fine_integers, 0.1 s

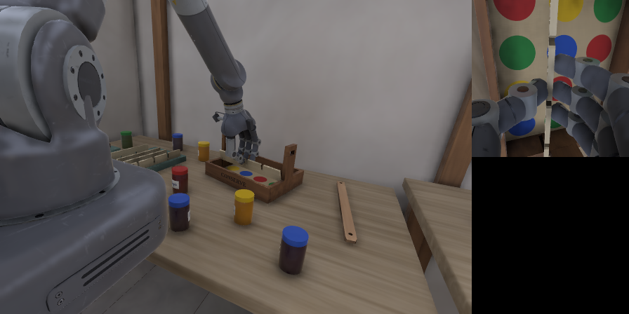R 659 28 97, 31 -10 -95, 90 -28 32, 0, tips 0 -13 175, 30 10 178, 0 10 178, -30 10 178. Base. Camera -53 -277 364, 86 40 -33, 44 -90 5
65857,2774,9653,23043,17001,2795,2,0,-1312,17520,3034,1006,17757,0,1020,17766,-3034,1020,17780,0,0,0

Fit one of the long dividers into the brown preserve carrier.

66335,2601,9511,23783,17556,1887,9,0,970,16328,3034,-113,17246,0,-118,17245,-3034,-243,17289,-4,0,1
